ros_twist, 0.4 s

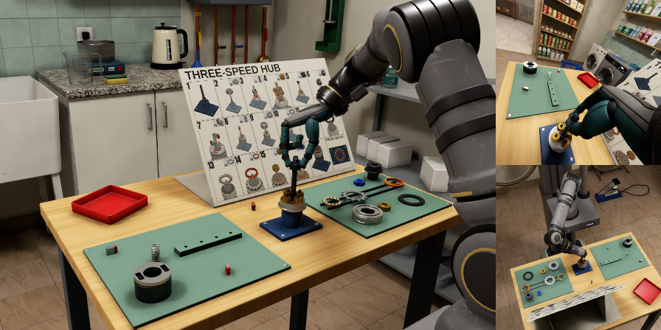R 485 -60 129, -24 27 -93, 71 70 2, 6, tips 13 26 104, 13 51 105, 5 37 54. Base. Camera -116 465 422, 77 -54 -36, -56 -83 3

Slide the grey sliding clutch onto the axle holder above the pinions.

twist: {linear: {x: 0.000, y: 0.000, z: -0.096}, angular: {x: 0.00, y: 0.00, z: 0.00}}
gripper: {position: 0.000}
thumb: {thumb_x: 0.000, thumb_y: 0.000, thumb_z: 0.000}
index: {index_x: 0.000, index_y: 0.000, index_z: 0.000}
middle: {middle_x: 0.000, middle_y: 0.000, middle_z: 0.000}
cmd_vel: {linear: {x: 0.000, y: 0.000}, angular: {z: 0.000}}
